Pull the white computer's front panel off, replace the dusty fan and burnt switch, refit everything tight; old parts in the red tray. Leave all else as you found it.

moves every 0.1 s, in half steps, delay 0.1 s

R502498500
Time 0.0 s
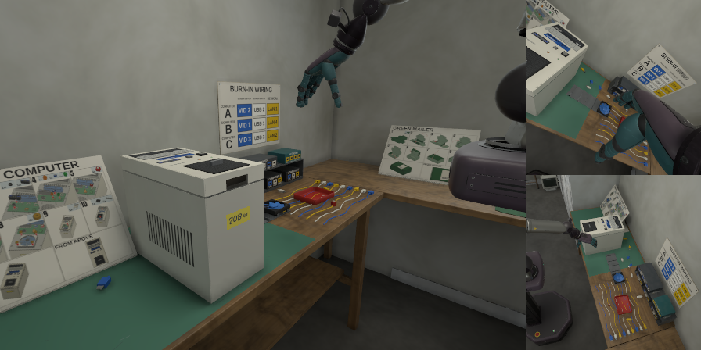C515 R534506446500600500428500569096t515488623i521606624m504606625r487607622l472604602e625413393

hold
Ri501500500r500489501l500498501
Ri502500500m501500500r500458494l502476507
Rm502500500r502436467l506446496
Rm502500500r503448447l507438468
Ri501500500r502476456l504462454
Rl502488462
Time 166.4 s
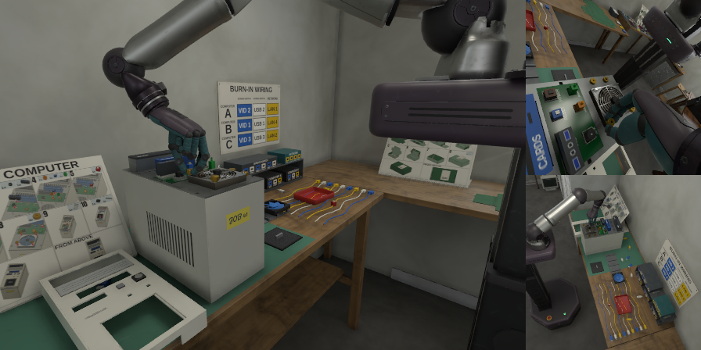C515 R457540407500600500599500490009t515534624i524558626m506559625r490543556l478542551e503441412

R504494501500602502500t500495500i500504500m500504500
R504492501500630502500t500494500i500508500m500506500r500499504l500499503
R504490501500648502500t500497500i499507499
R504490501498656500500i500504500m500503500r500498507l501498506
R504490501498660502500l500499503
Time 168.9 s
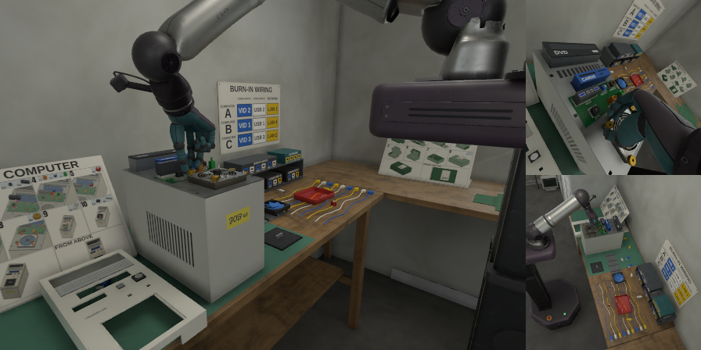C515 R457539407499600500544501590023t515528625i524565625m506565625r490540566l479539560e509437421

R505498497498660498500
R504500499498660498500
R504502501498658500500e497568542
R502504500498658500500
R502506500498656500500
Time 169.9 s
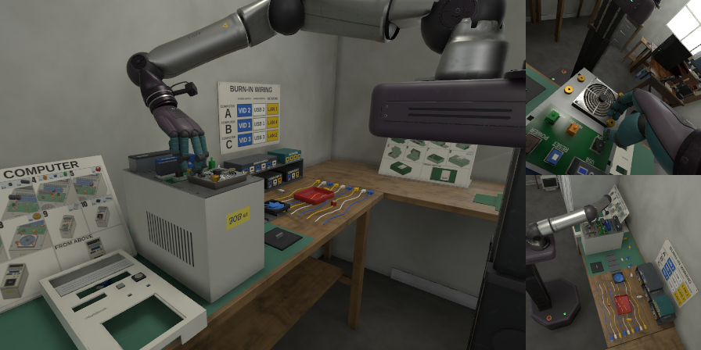C515 R457540407500600500575500434023t515528625i524565625m506565625r490540566l479539560e514455439

hold
hold
hold
Rt500507500i500496501m500495500
R502498500500502500500i500496501
R502498500500500500500t500507500i500495500m500494500
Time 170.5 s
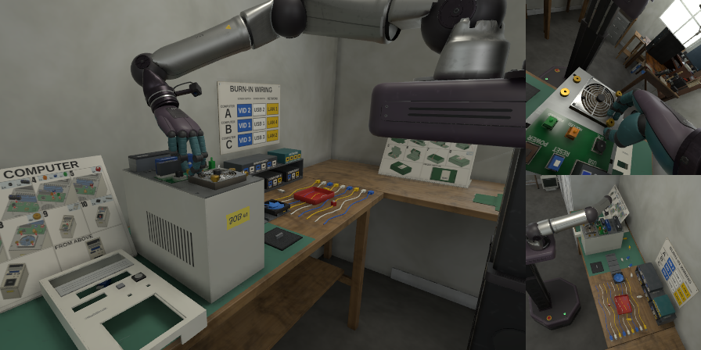C515 R457540407500600500573500432018t515531625i524564626m506563626r490540566l479539560e514456440

Rt500506499i500492499m500494499
Rt500501499i500493499m500499499
R504498501500494500500i500496499
R504498501500470500500t500508498i499498499m500496499r500500499
R502498500500440500500t501513496i499497498m499494498r500500497l501500498
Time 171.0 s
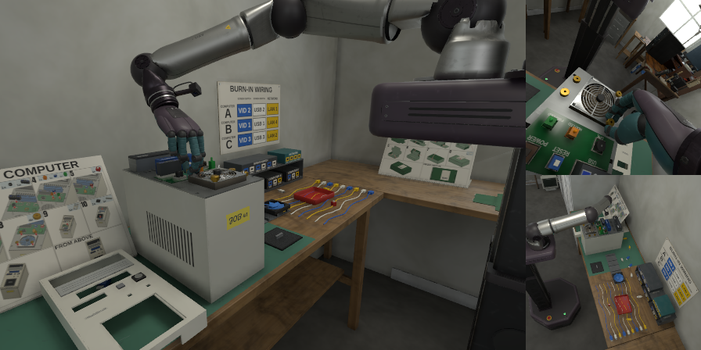C515 R457540407500600500574500433011t515533625i524557626m507560625r490540566l479539560e514456440

R502498498500404500500
R502498498500376500500m500494498r500500497l501501497
R504498499500358500500t500512497i499495499m500494498r500500497l501500497
R504498499502348500500t500513496i498494498m500494497r500500497
R504498499502346498500t500515495m500493497r500500497l500500498
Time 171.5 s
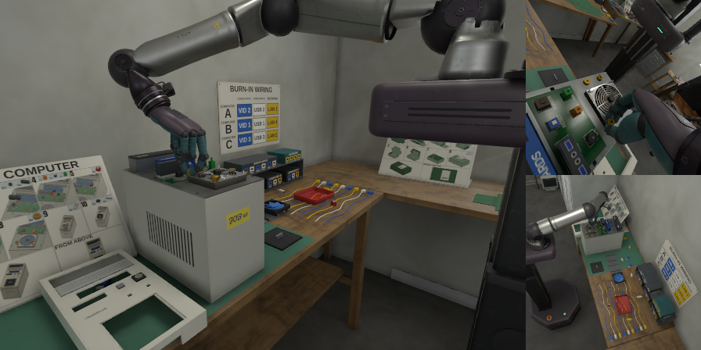C515 R457541407499600499600501497008t516535625i524558625m506558625r490540562l479539556e506454429

R504498499502344498500t500516495r500500497l500500498
R504496501502344498500l500500498
R504498501502344498500r500501498l500501498
R504498501502344500500
R504498501502346500500
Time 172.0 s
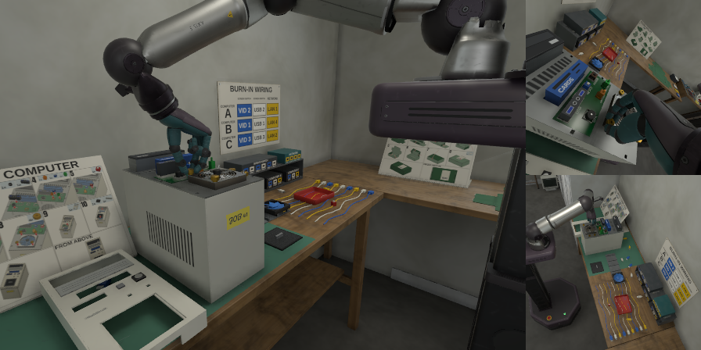C515 R457541407500600500551500586008t516535625i523558625m506558625r491540558l479540553e508443426

R504498503500346500500r499501499l500501499
R504498503502344498500e566440550
R506498503502344500500
R506498501502344500500t500516494r500501499l500501499
R506498503500346500500e593458571
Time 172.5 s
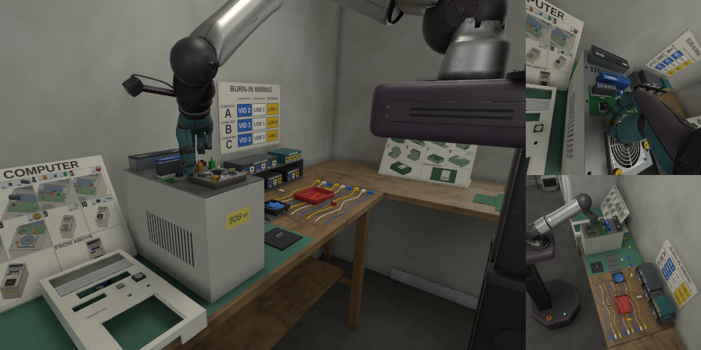C515 R457540407500600500451500587008t516534625i523557625m506557625r490541557l478541552e521431435

R506498503500346500500
R506498503500352500500i500496499r500501499
R506498503500358500500
R506500503498370502500
R502498502498380502500
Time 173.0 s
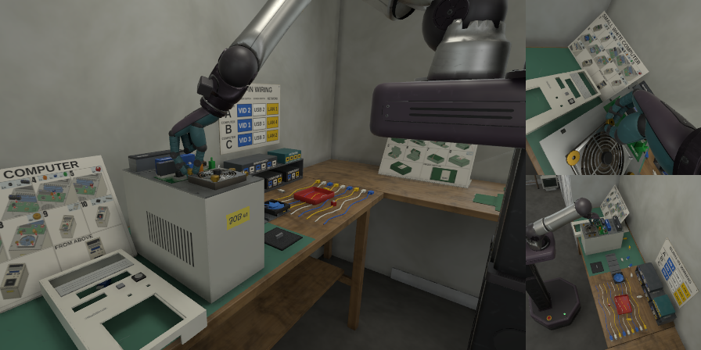C515 R458540407501600501400501504008t516535624i524557625m507558625r490543556l478542551e535422442

R500498502498382502500
R500496502498378502500
R500496502498370500500
R502496502498364498500e440534469
R502498502500358498500
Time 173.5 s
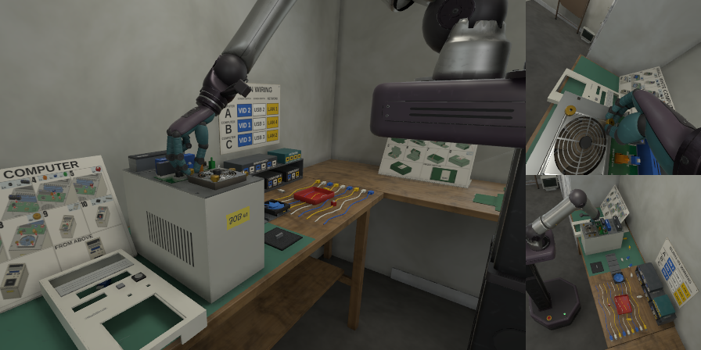C515 R458540407499600501430500428008t516535624i524557625m507557625r490543556l478542551e527419431

R500498502500352498500
R500498500500348498500t498516495i498495498e423578474
R500498500501346496500
R500498500501346496500
R500498500501346496500
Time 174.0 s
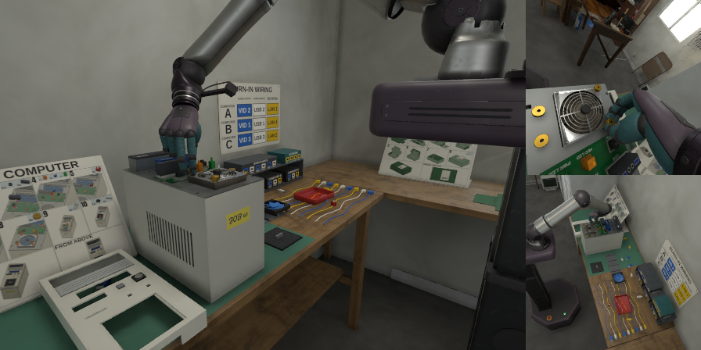C515 R458540407499600500524501403008t516535624i523558625m507558625r490543556l478542551e513433426

R500498500500346498500
R500498498500350498500
R500498498502364498500e458526424
R500498498502386498500e473514445
R502498498502424498500
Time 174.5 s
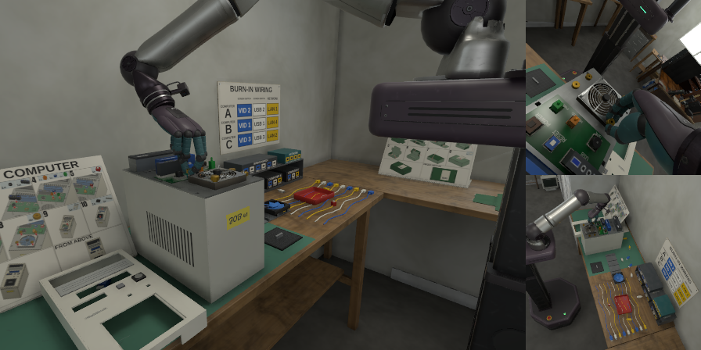C515 R457540407499600500595501468008t515536624i523558625m507558625r490543556l478542551e504440413

R502498498500458498500
hold
hold
hold
hold
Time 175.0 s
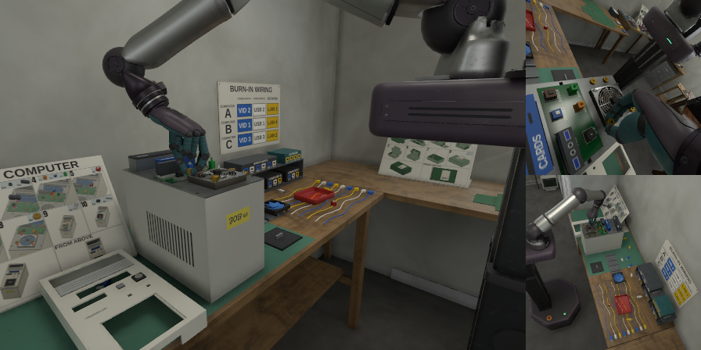C515 R457540407500600500600500494008t515536624i523558625m507558625r490543556l478542551e503441411

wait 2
Rt500508498i500497499m500496498
R502498500500506500500t500499500i500499500m500499500
R502498500500532500500t500498500i500502500m500502500
R504498501500564502500t500496500i499504500m500504500
R504496501500600502500t500494500i500507500m500507500r500499502l500499501
R504492503500628502500i500507500m500506500r500497503l501497503
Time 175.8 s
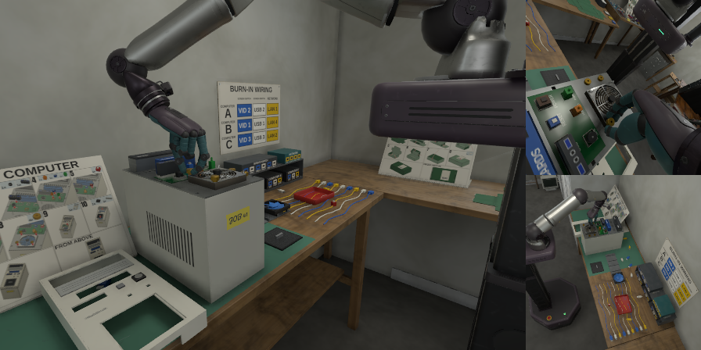C515 R457540407500600500594500467017t515531625i523562625m507563626r490542556l478542551e504441415

R504490503500646500500i500504500m500503500r500498506l500499504
R504488503498656500500i500501500r500499504l500499503
R504490501498660502500i500499500r500500503l500501504
R504492501498662502500r500500502l501499504
R504494501498662502500r500500502l501499504
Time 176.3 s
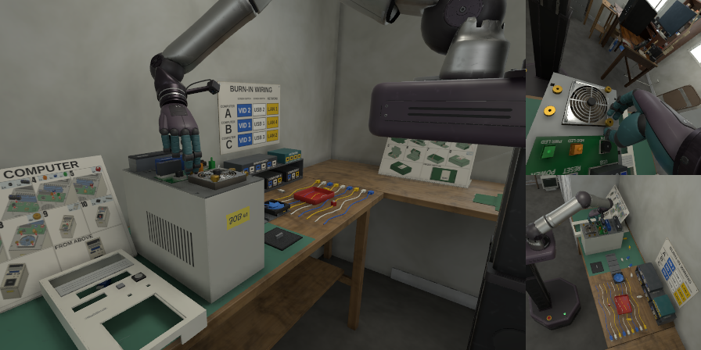C515 R457539407500600501522501402023t515528625i524565625m507566626r490540562l478540557e516431429

R504496501498662502500r500500502e579420524
R506496501498658502500r500500502
R506498503500654502500r500500502
R508498503500648502500r500500502
R509500506500646500500
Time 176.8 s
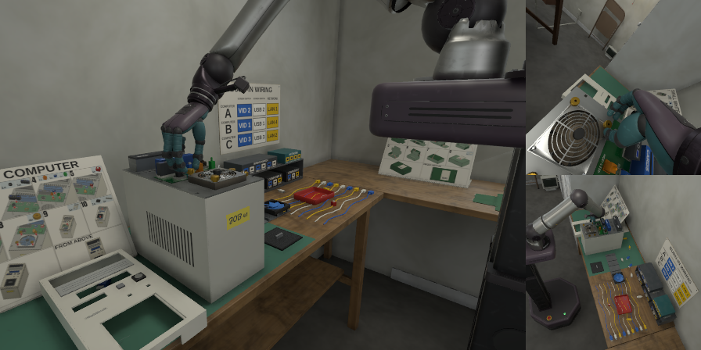C515 R457539406500600500425499433023t515528625i524565625m507566626r490540565l479539559e530418433

R511500504500646500500e541506546
R511498504500648498500e516522537
R510496502502652500500e482528511
R506496501502656500500e449528479
R506498499502658500500
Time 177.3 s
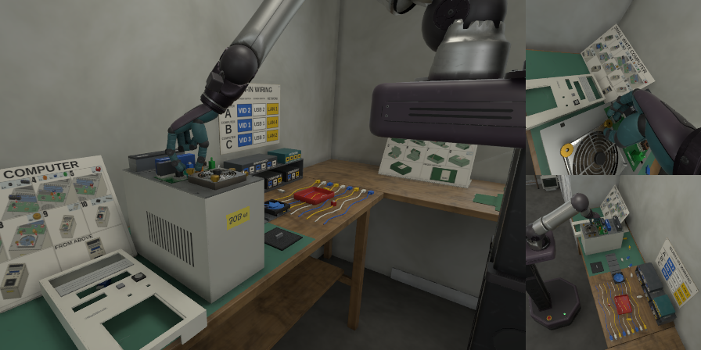C515 R457539407500600499404501528023t515528625i524565625m507566626r490540566l479539559e532420437

R507498497504660501500
R507498497504660501500e408544431
R507496495504660499500
R507496495502660498500
R507498495500660498500
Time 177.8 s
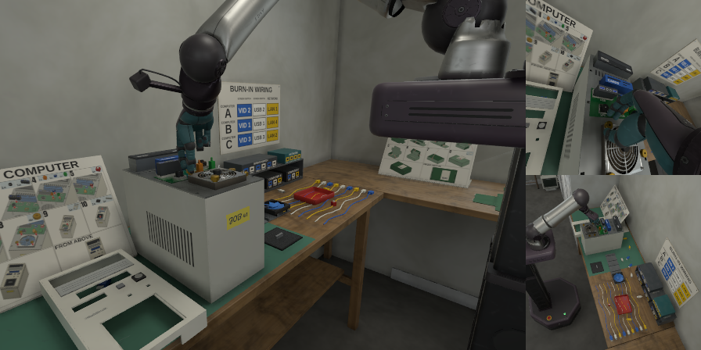C515 R457539408499600499480500598023t515528625i524565625m507566626r490540566l479539559e516429426

R507498495500660498500
R505498495500660498500
R505498497500660498500
R505498497500660498500
R504500499498658498500
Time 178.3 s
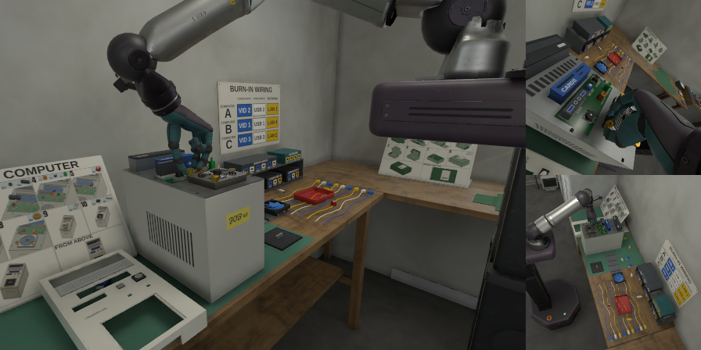C515 R457539407499600500578501563023t515528625i524565625m507566626r490540566l479539559e506442421

R502500498498658500500e495570540
R502504500498658500500
R502504500498658500500
R504504503498644500500e541532580
R504504503498624500500e550536588
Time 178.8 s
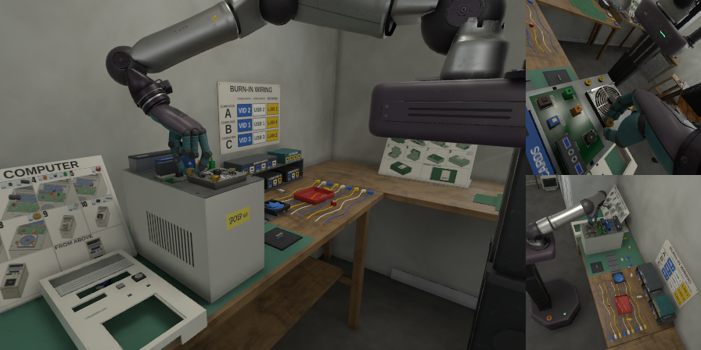C515 R457540407499600501593501463023t515528625i524565625m507566626r490540566l479539559e509452432

R504502501498586500500
hold
hold
hold
hold
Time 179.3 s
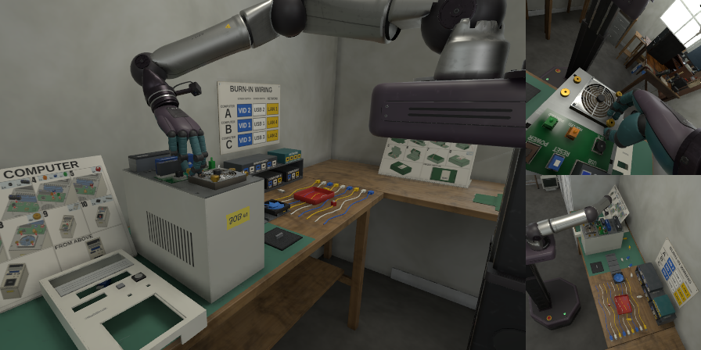C515 R457540407500600500573500432023t515528625i524565625m507566626r490540566l479539559e514455440

hold
Rt500506500i500495500m500495500
Rm500494500
R502498500t500506500i500495500m500494500
Rt500506500i500495500m500494500
Rt500501500i500495500m500497500
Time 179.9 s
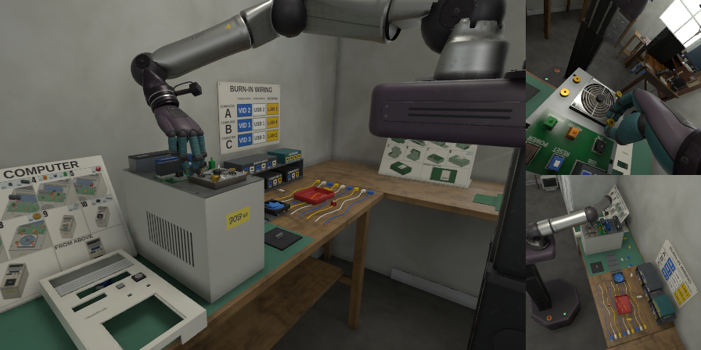C515 R457540407500600500573500432013t515533625i524560625m507560626r490540566l479539559e514455440

R504498501500496500500t500500499i500495500m500499499
R502498500500470500500t500506498i500498499m499496498
R502500500500440500500t501513496i499497498m499494497r500501498l500500499
R502498500500402500500t501514496i499496498m499493497r500500497l501500497
R502498498500376500500
